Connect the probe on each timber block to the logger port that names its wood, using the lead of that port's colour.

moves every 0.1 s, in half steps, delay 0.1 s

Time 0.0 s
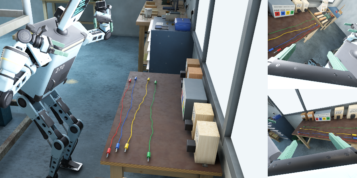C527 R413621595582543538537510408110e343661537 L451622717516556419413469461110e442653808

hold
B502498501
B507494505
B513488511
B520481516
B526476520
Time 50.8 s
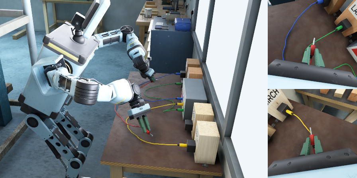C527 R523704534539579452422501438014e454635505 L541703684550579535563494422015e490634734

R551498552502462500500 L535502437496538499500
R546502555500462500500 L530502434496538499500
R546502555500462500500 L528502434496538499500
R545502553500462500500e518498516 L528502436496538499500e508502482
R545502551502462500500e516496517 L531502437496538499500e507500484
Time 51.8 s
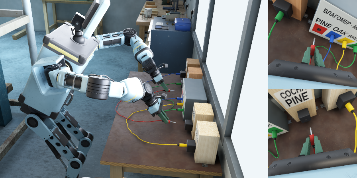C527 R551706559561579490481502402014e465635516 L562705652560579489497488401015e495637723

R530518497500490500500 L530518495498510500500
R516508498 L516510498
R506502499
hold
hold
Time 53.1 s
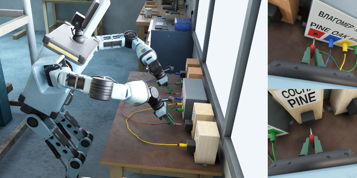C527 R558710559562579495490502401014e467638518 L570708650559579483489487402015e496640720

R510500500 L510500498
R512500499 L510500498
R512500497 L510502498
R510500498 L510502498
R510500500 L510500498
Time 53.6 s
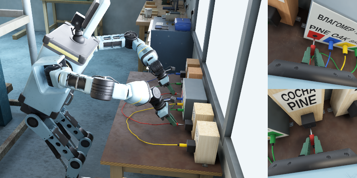C527 R560710559561579495489502401014e468638519 L572709650559579483489487402015e497641719

R510500500 L510498498
R510500500 L510500500
R510500498 L513500501
R512502497 L516500498
R514500499 L518502498
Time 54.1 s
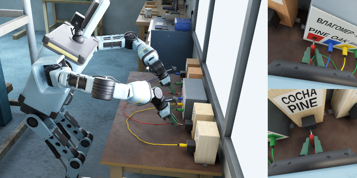C527 R563710559562579495490502401014e470639521 L574708650559579483489487402015e497641717

R512500499 L512502497
R510500498 L512500497500502500500
R514500497 L516500498
R516500498 L518500498
R516500498 L518500496
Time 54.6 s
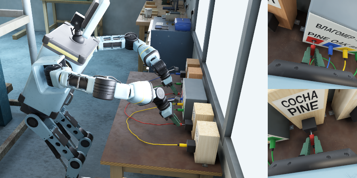C527 R565710559561579495490502401014e471639522 L577709649558579483488487402015e498642715

R516500498 L518500496
R518500498 L519500495
R522500497 L524502497
R524502497 L526502496
R528502496 L528502496
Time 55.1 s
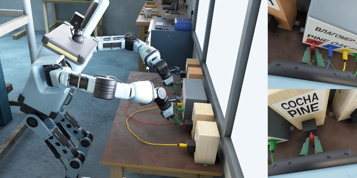C527 R567710558560580495489502401014e472640524 L578708649557580483488487401015e498643714

R530502495 L530502495
R528500496 L530502495
R528500496 L529502493
R526500496501500496500 L527502494
R526500496 L528502496
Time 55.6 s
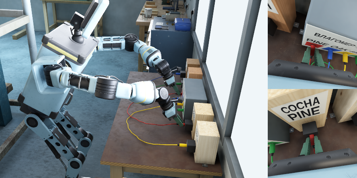C527 R569710558560580495489502401014e473641526 L581708649557580483489488401015e499644712

R530500495 L532502495
R532500497 L534502494
R510508498500500502500 L510508498500500502500
R510508498500500500500
hold
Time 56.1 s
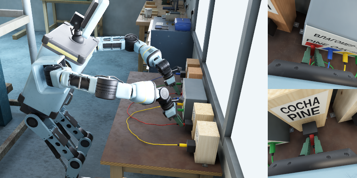C527 R569710558558581496489503401014e473641526 L581708649556581484489488401015e499644711

L512508497500500498500
hold
hold
R510508498 L510508498
R504506499 L504506499
R498506500 L498506500
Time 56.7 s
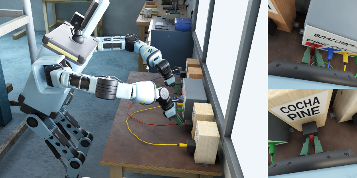C527 R569710558559581496490502401014e473641525 L581708649556581484489488401015e499644711

hold
hold
L500500500500500500500
hold
hold
hold
L500500500
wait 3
R498506499500500502516 L500500500500500500516
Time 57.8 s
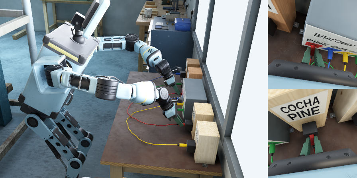C527 R569710558560580496490502401014e473641525 L581708649557581483488488401015e499643712

hold
R498504500
hold
hold
R496492501 L496494501
R492482500 L490486502
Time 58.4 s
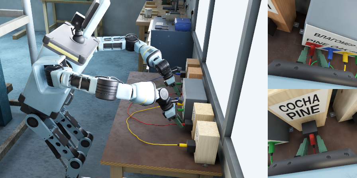C527 R569710558559580496489502401030e473641525 L581708649557581483488488401031e499643712

R482464500 L481468505
R469444501500500500510 L469448509500500500510
R454432498 L459434518
R442432491500500500523 L446432525500500502518
R437442484e451464456 L441440530
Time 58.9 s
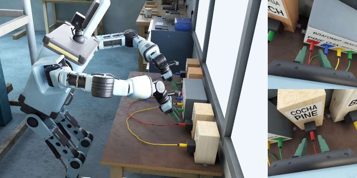C527 R562699558559580496490502401040e467634519 L574697651557581483489487401041e496636720

R435454478500500500506e449468456 L442452534500500500506e470460556
R448468479 L453468529e474470545
R466480485 L470480519
R482496492 L484494512
R495498497500500502500 L495498505
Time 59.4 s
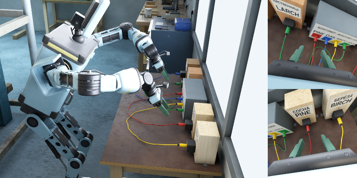C527 R547687553560580496490502401059e455627508 L560686659557581483489487401060e489628733

hold
R500500500
hold
hold
hold
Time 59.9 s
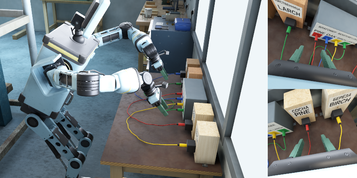C527 R546687553559580496489503401059e455627508 L559685660556581483489487401060e489628734

hold
hold
hold
hold
hold
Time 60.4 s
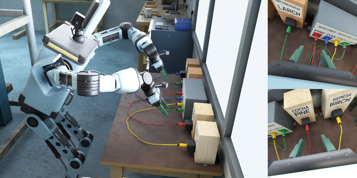C527 R546687553559580496489503401059e455627508 L559685660556581483489487401060e489628734

done
